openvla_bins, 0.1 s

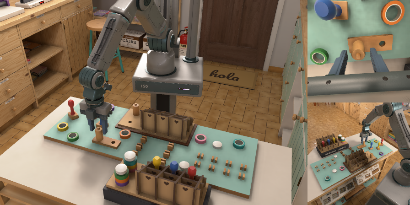R -213 103 1138, 0 83 55, 93 20 -31, 46. Base. Camera 1592, 0 -83 -55

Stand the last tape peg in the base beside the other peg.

128 130 129 128 128 128 107 128 128 128
